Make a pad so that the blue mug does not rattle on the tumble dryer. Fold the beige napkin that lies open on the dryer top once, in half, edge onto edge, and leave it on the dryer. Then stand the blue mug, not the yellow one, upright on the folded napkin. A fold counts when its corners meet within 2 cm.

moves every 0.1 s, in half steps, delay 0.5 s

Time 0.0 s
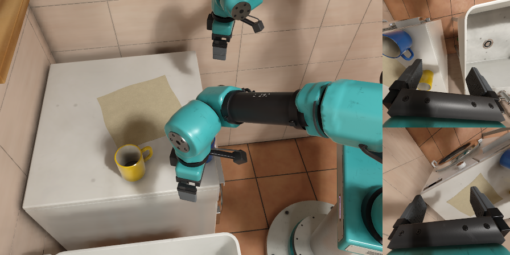C554 R520672454500600500476500403094 L497678344500600500477500403094

hold
R496500501500496500500 L499500506500496500500
R489502504500490500496 L499502514500490500496
R480504506500480500500 L499502526500482500500
R474506509500470500497 L497502536500472500500
R468508510500464500500 L496504542500466500500
R466508510500462500500 L495504546500466500495
R463508511502464500500 L495504546500466500500
R465508512502464502495 L495504546500464500500
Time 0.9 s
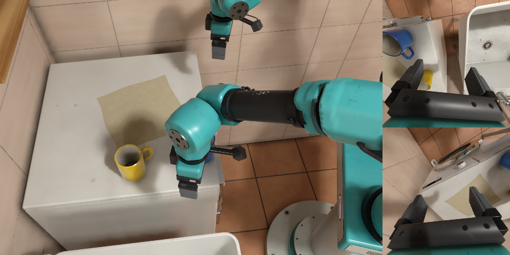C554 R518672455500600500482500402090 L497678346500600500483500402090

R465508512500462502500 L497504546502464500500
R465506512500462500500 L497504546502466502495
R466508510500464500500 L495502546500466502500
R466508510500464500495 L495504546500464500497
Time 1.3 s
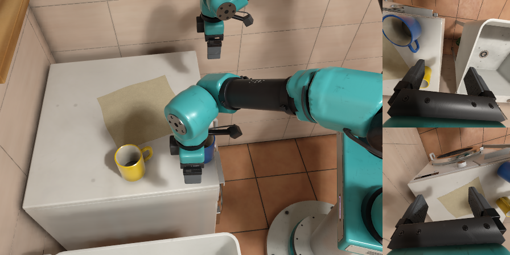C554 R512674457500600500505500400088 L496679354500600500504500400085

R465508512500462500500 L495504546500464500500
R463506511502462502497 L497504546500466500500
R463508511502464502500 L497504546502466500500
R466508510500464500500 L498502544502466500495
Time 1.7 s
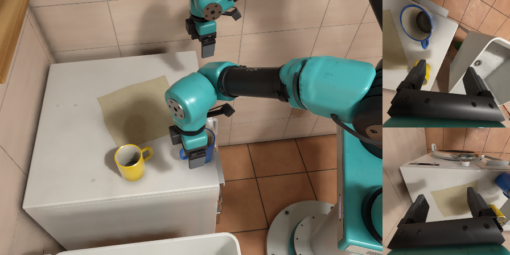C554 R504675460500600500537500407083 L495680365499600500534501406080

R465508512500464500500 L495504546500466500500
R467508512500464500495 L495502546500466500500
R466508510500462500500 L495504546500466500500
R466508510500462500500 L496504544502466500495
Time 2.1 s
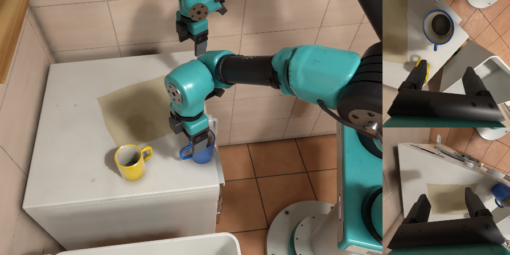C554 R496677462499600500562501421075 L494680376499600500558501418077

R465506512502464502500 L497504546502464500500
R465508512502464502495 L495504546500464502500
R466508510500464500500 L497506546500466500500
R466510510500464500500 L498506544500466500496
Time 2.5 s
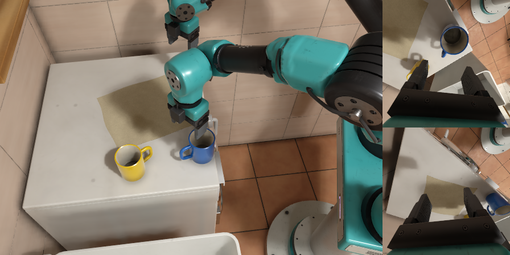C554 R488679465500600500581500442070 L493681386499600500577501437072

R468518510500462500500 L496512544500466500500
R469528510500462500500 L496524542500466500500
R469540510500464502500 L497536538500466500500
R472550509502464502497 L498548534502466502500
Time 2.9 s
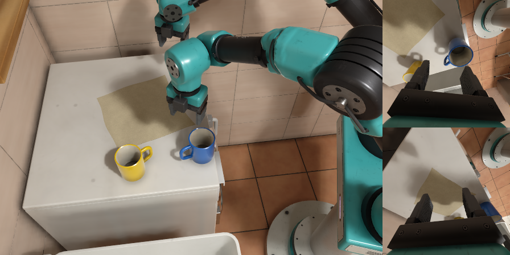C554 R480680467499600500594501467065 L493682396499600500592501460067

R476564508502464500500 L496560532502466502500
R477572506500462500500 L496570530500464500500
R478578506500462500500 L497576528500464500500
R478580506500464502500 L499578528500466500500
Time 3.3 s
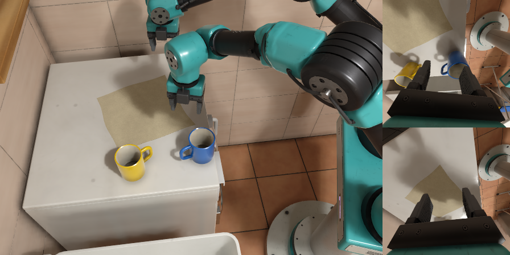C554 R473685469499600499600501495065 L492686405499600500599501486063

R482568507500470502500 L499564524502472500500
R487548506500478500500 L499546518502480500500
R494526501502488500500 L498526510500488500500
L499510504
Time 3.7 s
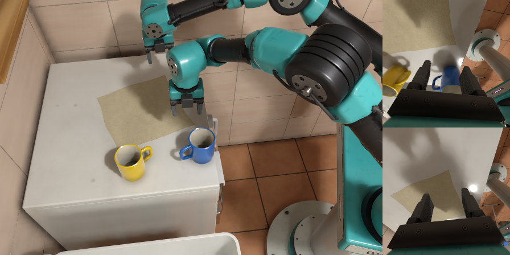C554 R468699471499600499597501524062 L491700412499600499599501513063

R500498500500500500500
hold
hold
R500506500 L500504500
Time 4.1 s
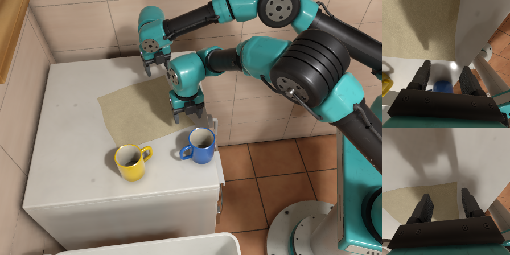C554 R464713472499600499590501543062 L491713417499600500595501532063

R502512498 L502512500
R504522499 L502526500
R508532500 L502536500
R506534499500502500500 L502534500
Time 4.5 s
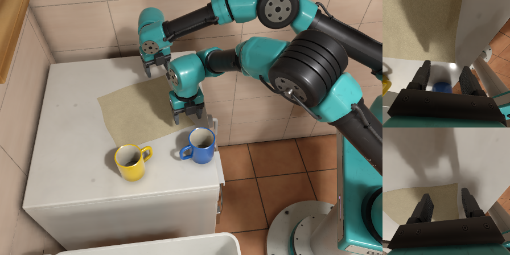C554 R464713472499600499590501544062 L491713417499600499595501532063

R502526498 L502524502
R502520500 L500520500
R500514502 L500516500
R500508500 L500508500
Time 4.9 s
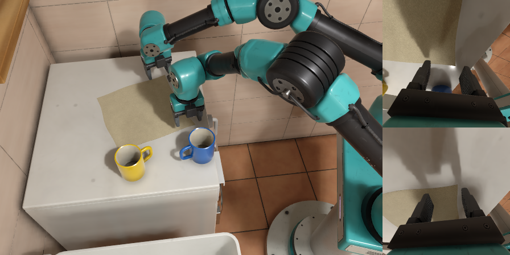C554 R465717472499600499590501543062 L491717417499600499595501532063

L500502500
hold
hold
R500504500 L500504500
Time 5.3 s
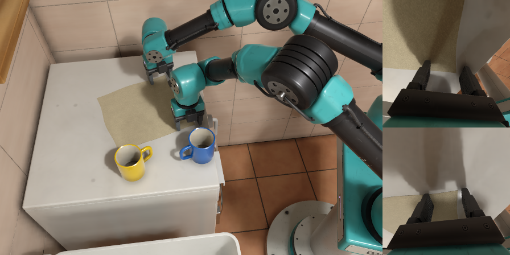C554 R466722472499600499590501543062 L491722418499600499595501532063

R500506500
R500508500 L500506500500500500500
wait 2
R502506500500500500490 L502504500500500500489
R504504503500500500480 L504504503500500500479
R506504503
R504504503500500500490 L504502503500500500477
R504504501500500500490 L506504503
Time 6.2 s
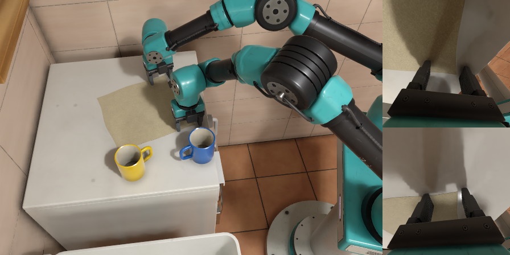C554 R466723472499600499590502543062 L491723418498600500595502532063

R506504503500500500490 L506504503500500500490
R506504503500500498490 L504504503498500500490
R506504503500500498490 L504504503498500498490
R504504503500500500490 L506504503500500498490
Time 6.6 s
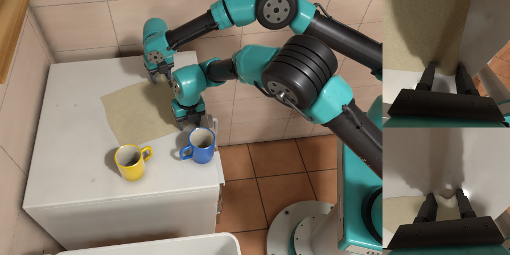C554 R466723472498600499590502543042 L492723418498600500595502532040

R504504503500500500490 L506504503500500500492
R506504503502500500490 L506504503500500500494
R506506503502500498493 L506504503
R504506503500500498494 L506504503
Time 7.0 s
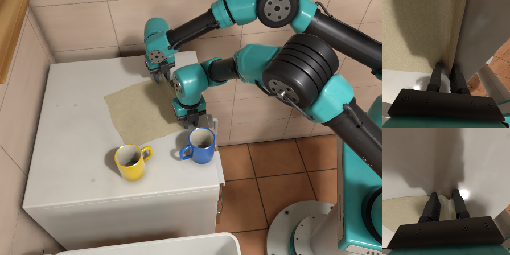C554 R467723472498600499590502543026 L492723419498600499595502532017

R504504501 L504504503
R504498501 L504498503
R502490500 L504490501
R502476502 L502476500
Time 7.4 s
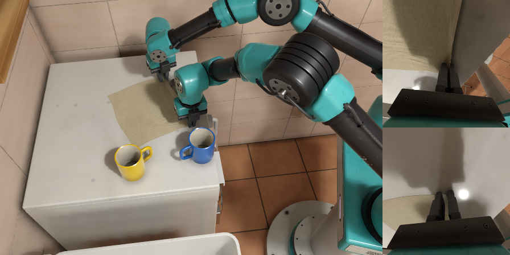C554 R468723473498600499590502543007 L493723419498600500595502533002

R502466500 L502466500
R502470500 L502470502
R502480500 L502480500
R502490502 L500490500
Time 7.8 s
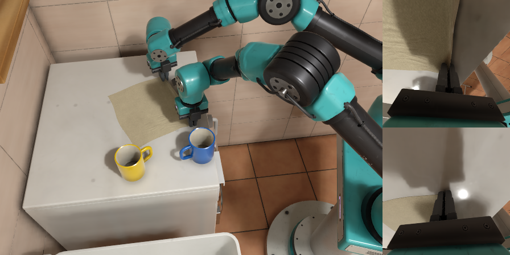C554 R469722473499600499590502543002 L494723420498600500595502533002

L500496500
hold
hold
R504490501 L502488500
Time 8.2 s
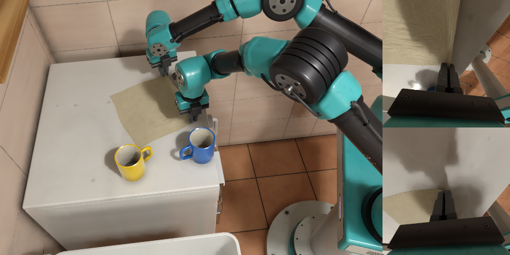C554 R469717473499600499590502543002 L495717420498600500595502533002

R508474502500504500500 L504474501500502500500
R517450505500506500500 L506452501500504500500
R525432507500508500500 L508434500500504500500
R531416508500510502500 L510416500500504500500
R533410506500512500500 L511410498498504500500
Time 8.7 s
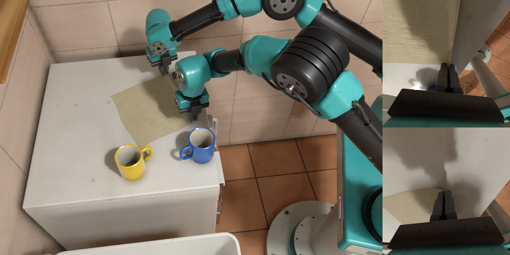C554 R470715474499600499590501543002 L495716420498600500595502533002

R535406507500514500500 L512406500498504500500
R535408507500512500500 L510408500500506500500
R533408508500512500500 L510408500500506500500
R529408508500510500500 L510410500500504500500
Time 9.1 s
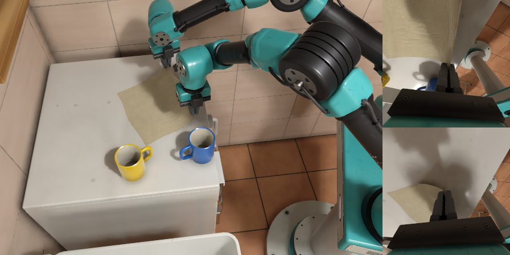C554 R473705475498600499592502539002 L496706420498600500595502530002

R517420505498506500500 L504420499
R502432500 L496432497500502502500
R487450495500500502500 L486450497
R477468494 L477468494500500502500
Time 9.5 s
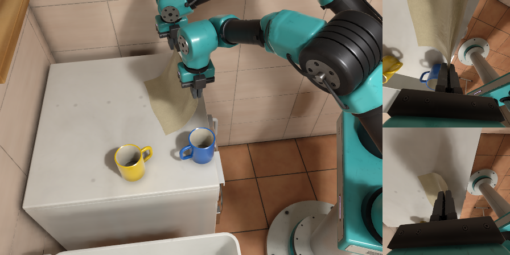C554 R481685476498600500595502530002 L498686420498600499596502527002

R467506492500500502500 L467504492
R461536490 L461534490500500502500
R455550489500500502500 L455552489497500504500
R452552487499500504500 L452554487
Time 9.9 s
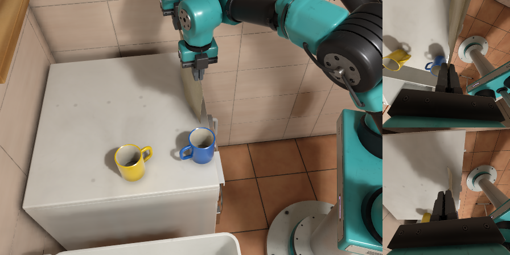C554 R485667477497600499597503525002 L499668420497600499597503525002

R448556486 L447556488500500502500
R441558487500502502500 L442556485
R440558484 L440558484500500502500
R442558485500500502500 L440556484499500504500
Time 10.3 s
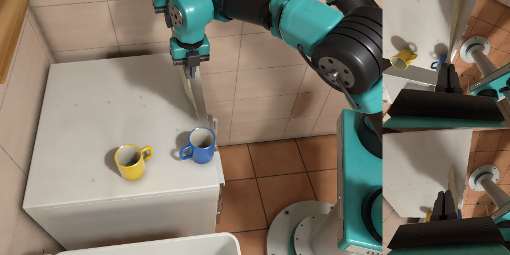C554 R479665476496600499597505525002 L494666418496600499597504525002

R444556485499500504500 L444554485
R447552488 L447550488
R459538490500500502500 L461538490500500502500
R475524493 L475524493
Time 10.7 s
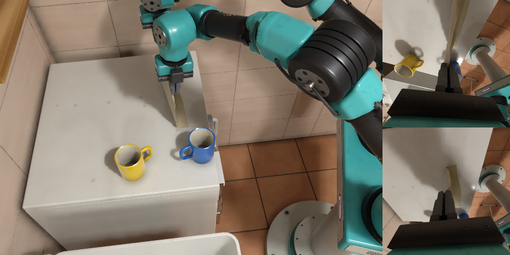C554 R468677473494600498597506525002 L483678416494600498597506524002

R490508498 L489510496
R496504499
hold
hold
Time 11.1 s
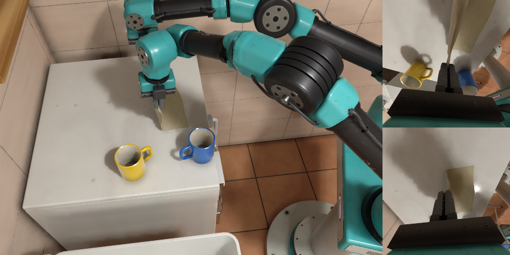C554 R455689469492600498597508524002 L470690412493600498597507524002

hold
hold
hold
hold
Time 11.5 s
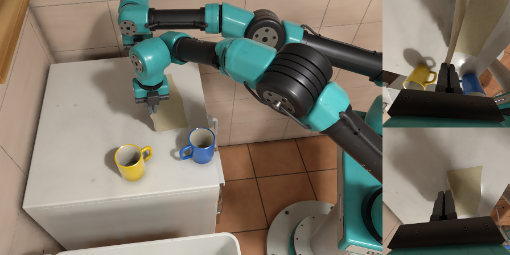C554 R450694468492600498597509524002 L465695411492600498597508524002

hold
R508510502 L507508503
R515522505 L515522505
R529536510501500496500 L529538510502500498500
R539554510 L541554510503498496500
R544558513501498496500 L546558513501498496500
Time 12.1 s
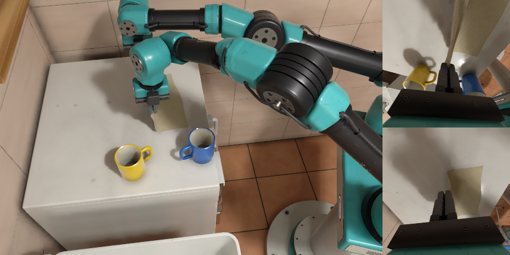C554 R450694468492600498597508525002 L465695411492600498597508524002

R546556513 L546558513501500496500
R544554513 L542554512
R541548510 L541550510
R533542508 L535544509
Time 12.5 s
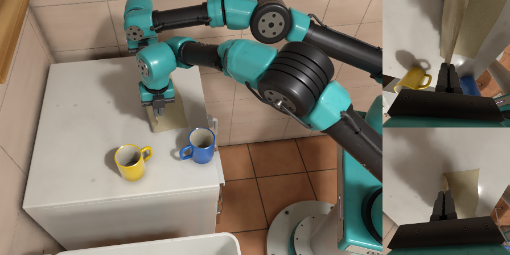C554 R455700470494600498597507525002 L470701412493600499597507525002

R525534507 L525534507
R519528506 L517528505
R514524503500500498500 L514524503500500498500
R512522502 L512520502
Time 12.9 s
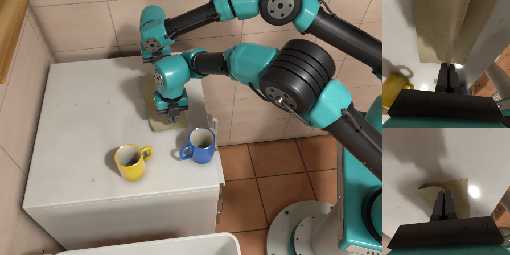C554 R465713472495600498597505525002 L480713415495600499597505525002

R510518502 L510516502
R506510503 L506510501
hold
L502506500
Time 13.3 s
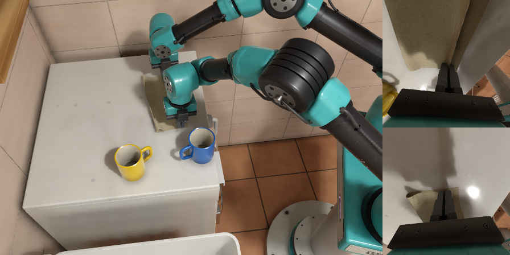C554 R470720474495600498597505525002 L485721416495600499597505525002

hold
R500508500500500498506 L500506500500500500506
R498508500 L498506500
R494508499502500498510 L494508497498500498509
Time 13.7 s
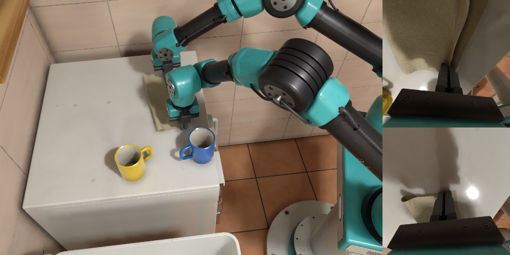C554 R472722474495600498597505525002 L487723417496600499597504525002

R493508497 L493508497
R493508497500500498509 L493508497501500496508
R491508496 L491508496
R491508496500500498507 L491508496498500498507
R491508496 L490508498
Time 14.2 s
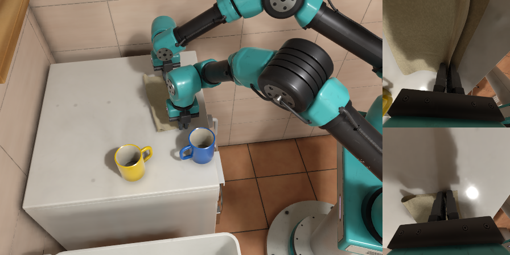C554 R472722474496600499597504525007 L487723417495600500597505525007

R493508497 L492508498
R494508499500500500500 L494508497500500500500
R496506499 L498506498
R498498500 L498498498
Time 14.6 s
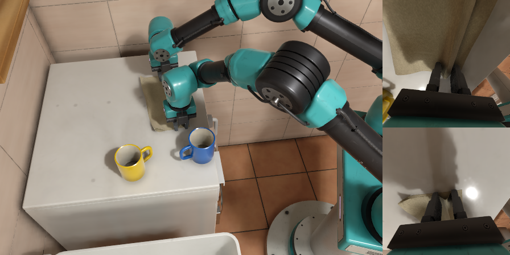C554 R470722474497600499597503525028 L485723416498600500597502525027

R498486500 L498484498
R498464500 L498462498
R500448500 L500448500
R500454500 L500458500
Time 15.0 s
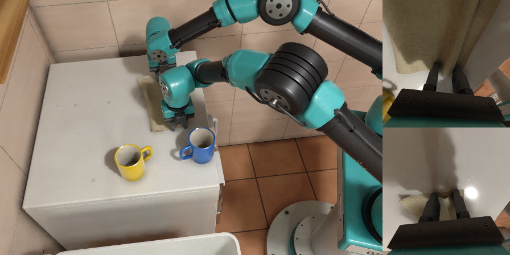C554 R469722473499600500597501525031 L483723416499600500597501525030

R500470500 L500472500
R500486500 L500486500
hold
hold
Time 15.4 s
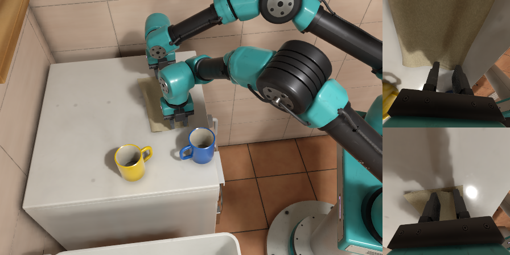C554 R468717473498600500597502525031 L483717416498600500597502525030

R508488500500506500500 L503486494500504500506
R520472500500512500500 L506468489500510500524
R538448503500518500500 L514444478500520500500
R552434506500526500500 L520428469500526500528
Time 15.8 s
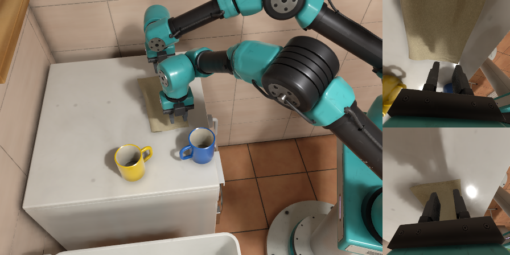C554 R468712473498600500597502525031 L483712416498600500597502525030

R562422506500530500500 L525422464500530500500
R566426505498532500500 L528434461498534498520
R568434505498534500500 L531458457498534498500
R570444505500536498500 L531480453500534498508
